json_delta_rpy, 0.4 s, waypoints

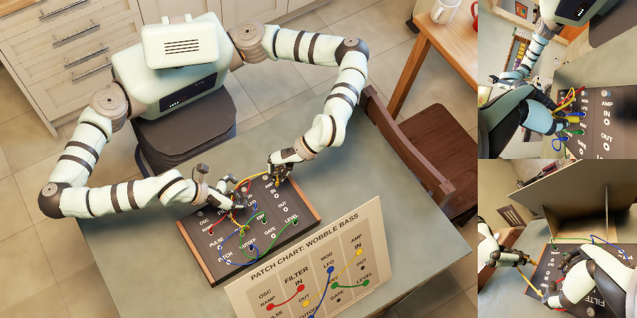R 508 -26 169, -30 85 -43, 90 11 -43, 15, tips 14 20 90, 14 59 92, 5 36 62. L 534 68 163, 29 -28 -91, 54 84 -9, 0, tips 13 -31 105, 15 -46 106, 5 -37 54. Base. Camera 988 -278 1414, -40 21 -89, 49 87 -2

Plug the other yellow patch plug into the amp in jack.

{"right": {"position": {"x": 0.0, "y": -0.2, "z": 0.0}, "grip": 0.19, "thumb": {"thumb_x": 0.1, "thumb_y": -0.3, "thumb_z": 0.0}, "index": {"index_x": 0.1, "index_y": -0.7, "index_z": -0.4}, "middle": {"middle_x": 0.0, "middle_y": 0.0, "middle_z": -0.6}}, "left": {"position": {"x": 0.6, "y": 1.6, "z": -45.8}, "rotation": {"roll": 0.7, "pitch": 0.0, "yaw": -0.1}, "thumb": {"thumb_x": 0.9, "thumb_y": -8.3, "thumb_z": -2.6}, "index": {"index_x": 1.0, "index_y": 8.9, "index_z": -3.3}, "middle": {"middle_x": 0.0, "middle_y": 0.0, "middle_z": -0.1}}, "base": {"forward": 0.0, "left": -0.1, "turn_left": 0.0}}
